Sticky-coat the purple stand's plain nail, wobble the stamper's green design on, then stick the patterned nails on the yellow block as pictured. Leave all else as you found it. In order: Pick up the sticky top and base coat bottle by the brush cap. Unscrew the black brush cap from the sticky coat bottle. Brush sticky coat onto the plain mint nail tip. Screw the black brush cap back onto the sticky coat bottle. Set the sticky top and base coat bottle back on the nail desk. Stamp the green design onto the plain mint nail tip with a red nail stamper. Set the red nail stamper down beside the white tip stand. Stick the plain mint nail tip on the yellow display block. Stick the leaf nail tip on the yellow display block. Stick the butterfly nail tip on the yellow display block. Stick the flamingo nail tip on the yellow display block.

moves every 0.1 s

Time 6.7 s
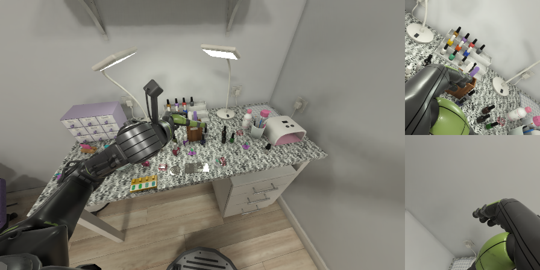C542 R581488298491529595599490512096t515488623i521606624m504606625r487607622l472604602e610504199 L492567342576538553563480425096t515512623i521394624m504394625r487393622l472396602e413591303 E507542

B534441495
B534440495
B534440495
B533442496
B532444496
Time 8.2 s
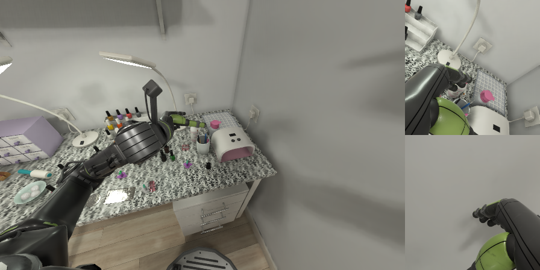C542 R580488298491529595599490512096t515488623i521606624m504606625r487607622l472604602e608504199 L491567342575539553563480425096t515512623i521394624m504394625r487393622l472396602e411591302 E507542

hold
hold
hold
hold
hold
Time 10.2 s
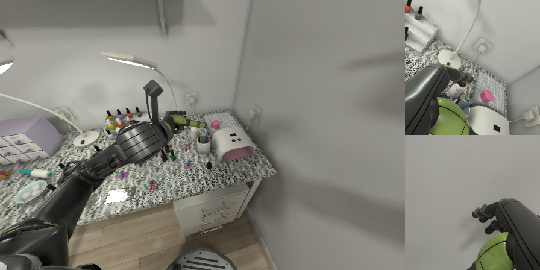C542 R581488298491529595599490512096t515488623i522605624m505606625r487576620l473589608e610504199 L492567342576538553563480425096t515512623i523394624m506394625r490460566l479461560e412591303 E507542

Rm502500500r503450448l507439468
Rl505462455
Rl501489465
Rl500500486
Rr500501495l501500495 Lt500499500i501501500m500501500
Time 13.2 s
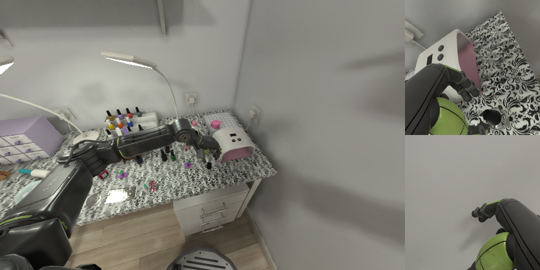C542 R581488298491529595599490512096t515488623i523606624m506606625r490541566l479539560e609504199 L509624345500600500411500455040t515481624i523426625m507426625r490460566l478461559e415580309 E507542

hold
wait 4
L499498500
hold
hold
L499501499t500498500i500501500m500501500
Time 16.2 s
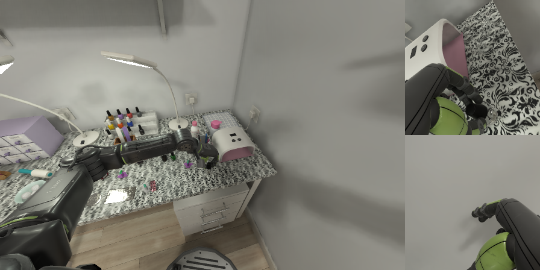C542 R581488298491529595599490512096t515488623i523606624m506606625r490541566l479539560e609504199 L508634343498600500410498456020t515474624i524440626m506438625r490460566l479461560e415583308 E507542

Lt501486497i499504498m500508498r500500497l500500497
Ll501500497
L499498500t501486497i499506498m499507498r500500497
L499490500t501486496i499507498m499508497r500500497l501499497
L500482500
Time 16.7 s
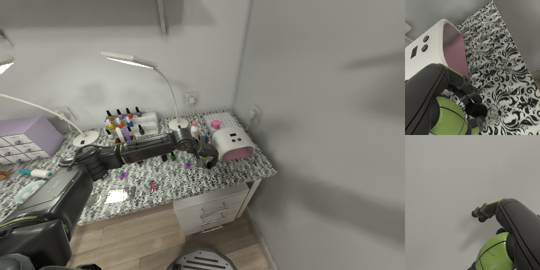C542 R581488298491529595599490512096t515488623i523606624m506606625r490541566l479539560e609504199 L508632343498600500410498456016t515471624i523440625m506440625r490460562l479461556e415583308 E507542

L500486500r500500497l500500498
L499494499t501485495r500500497l500500498
Lt501483495i499509497m500509496l500500498
Lt502481494i498510496m500510495r499499497l500499498
Lt502480494m500511495
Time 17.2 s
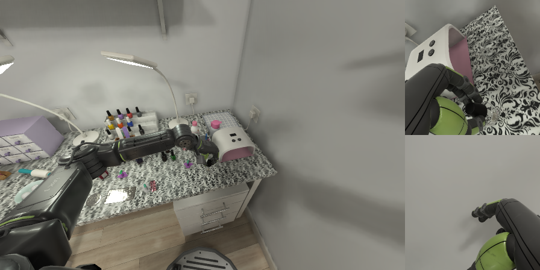C542 R581488298491529595599490512096t515488623i523606624m506606625r490541566l479539560e609504199 L508629343498600500410498456015t515470624i524440625m506440625r490460558l479460552e415581309 E507542

Ll500499499
Lr500499499l500499499
hold
R497499500 L500497500
R485499501 L500484500r500498499
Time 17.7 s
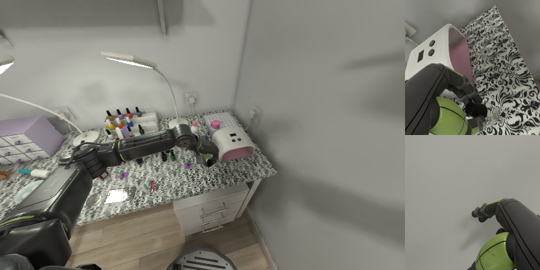C542 R580488298491529595599490512096t515488623i523606624m506606625r490541566l479539560e609504199 L508629343498600500410498456015t516470624i523440625m507440625r490458556l478458551e415581309 E507542

R472499502e484481506 L499473500
R465499503e485478515 L498480499
R467499504e488481519 L498493500
R480499503e493489513
Re498497505 L500499500
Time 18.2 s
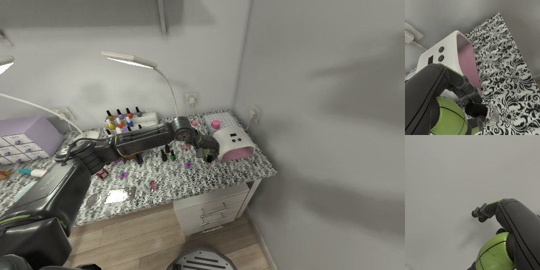C542 R566488299492529595599490512096t515488623i523606624m506606625r490541566l479539560e602494205 L508621343498600500410498456015t516470624i523440625m507440625r490457556l478458551e415578309 E507542

R500499499
hold
hold
R499499499
hold
hold
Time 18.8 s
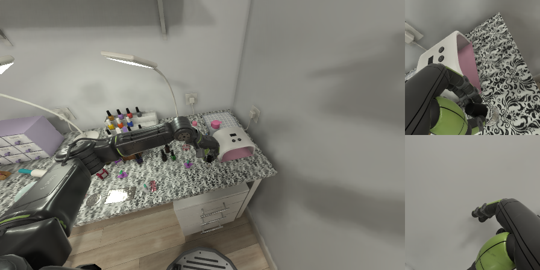C542 R566488299491529595599490512096t515488623i523606624m506606625r490541566l479539560e602494205 L508621343498600500410498456015t516470624i523440625m507440625r490457556l478458551e415578310 E507542

hold
Li499509497m499512494
R499499498
R499498498
hold
hold
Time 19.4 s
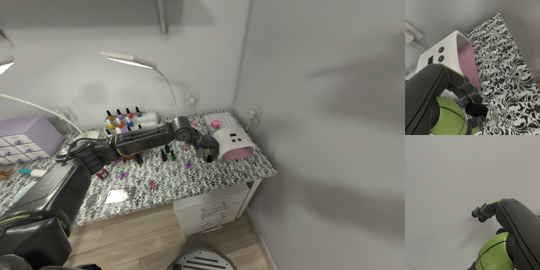C542 R566488299491529595599490512096t515488623i523606624m506606625r490541566l479539560e602494205 L508621343498600500410498456015t516470624i524440625m506440625r490457556l478458551e415578310 E507542

hold
B497503496
B490513483
B482525466
B475536451
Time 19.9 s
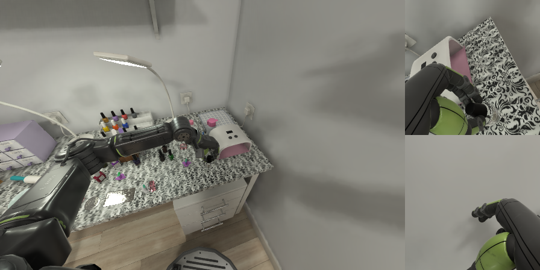C542 R565488299491529595599491512096t515488623i523606624m506606625r490541566l479539560e602494207 L507622342498600499410498456015t516470624i524440625m506440625r490457556l478458551e413578308 E507542

B470542444
B469542444
B474536452
B481526464
B490514481
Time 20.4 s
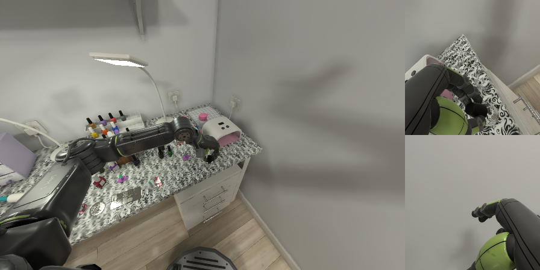C542 R566487299491529595599490512096t515488623i523606624m506606625r490541566l479539560e604494207 L509621344499600500410499456015t516470624i524440625m506440625r490457556l478458551e417578311 E507542

hold
hold
hold
hold
hold
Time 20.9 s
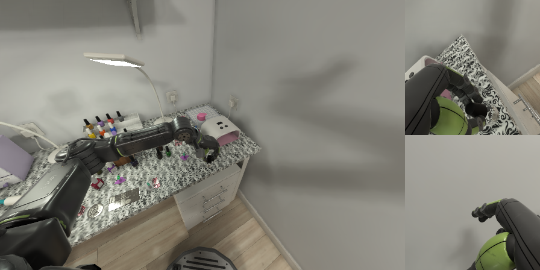C542 R566488299491529595599490512096t515488623i523606624m506606625r490541566l479539560e602494205 L508621343498600500410498456015t516470624i524440625m506440625r490457556l478458551e414578309 E507542

hold
hold
hold
R501502500500498501500t500501500i501499500m500499500
R505513500500488504500t500512501i500485501m500488500
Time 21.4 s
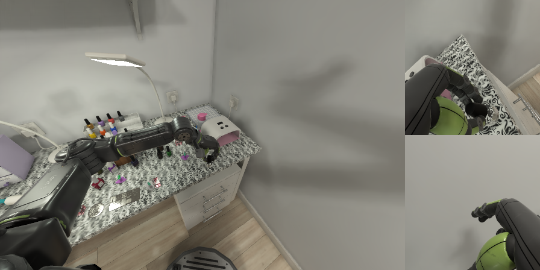C542 R566488299490529595599491513096t515488623i523605624m506606625r490541566l479539560e603495205 L508621343498600500410498456015t516470624i524440625m506440625r490457556l478458551e415578310 E507542

R510525501500478507500i500485501
R513532502500473509500t500514501i500487500m500488500 Lt502481494m499513493
R512532502500472509500t500511500i500489500m500488500
R509532503500472508500t500512500i500495500m500488500
R507532504500472508500t500505500i500495500m500495500
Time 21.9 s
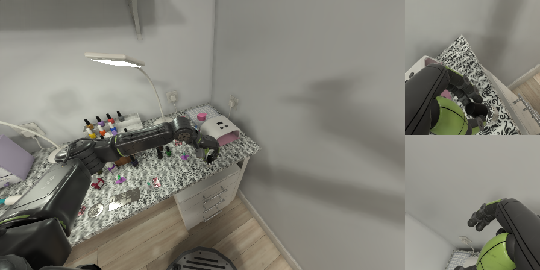C542 R570506300438523575578505562060t515509624i523584625m506584625r490541566l479539560e630533215 L508621343498600500410498456015t516470624i524440625m505441625r490457556l478458551e414578310 E507542

R504533504499472508500t500504500i500497500m500495500
R502535505499472507500t500504500m500498500l500500499 L498499500501502500500
R496539507499471505500t501515499i500493500m500492499r500500497l500500498e490581528 L495496500503512501500
R488542508499472503500t500504500i500497500m500497500r500500499l500500499 L492494499506522502500
R477545510499475500500t500497500i500501500m500501500r500500501l500500501 L490493499508527503500
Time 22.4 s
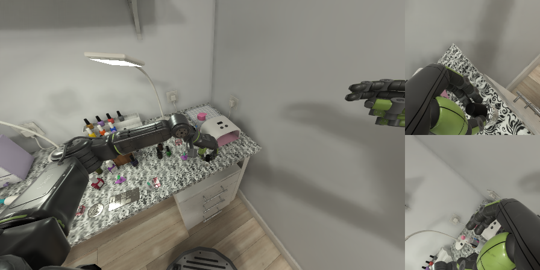C542 R567528303407516533535513593045t516518624i523578625m506579625r490540565l479539559e630580232 L505620343496600507403498477015t516470624i524440625m505441625r490457556l478458551e413576309 E507542

R466546511499478496500l500500501 L490493500509528503500
R459545513500482493500r500500501 L490493500509528503500
R457542515500485493500 L490493500508528503500
R459542518500486495500e495506517 L490493500508528503500t500481494
R462544522500486497500e487517526 L490493499507528502500
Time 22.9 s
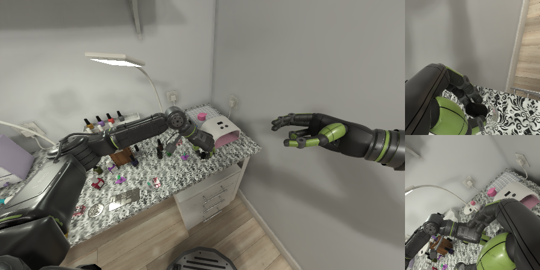C542 R548551310403525503506512599054t515513624i523581625m506582625r490540566l479539560e626589238 L501617344498598522403493524015t516470624i524440625m505441625r490457556l478458551e412574310 E507542

R465545526500485499500e479527532 L489492499506528502500
R467546528499484501500e472531534 L487491499504529501500
R469547530498484502500e466532533 L486490498500529500500
R470547532498484503500 L486488497496528499500
R471547534498483505500 L485486496490525498500
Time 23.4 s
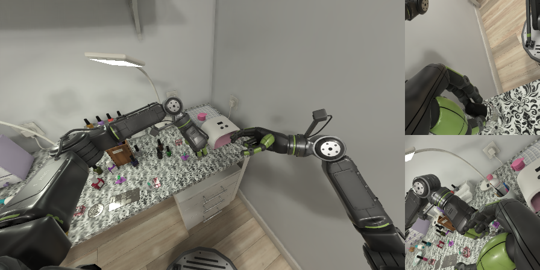C542 R528580326407520469471514595054t515513624i523581625m506582625r490540566l479539560e610605256 L494612343512597520433493574015t516470624i524440625m505441625r490457556l478458551e414572311 E507542

R473547534498483506500 L486486495484523498500
R474546533499483506500 L491487494483522501500
R476544532499484505500 L498488494486521503500
R480538527499486504500 L506492495493518505500
R484531522499489504500 L513497496501515507500e531487509
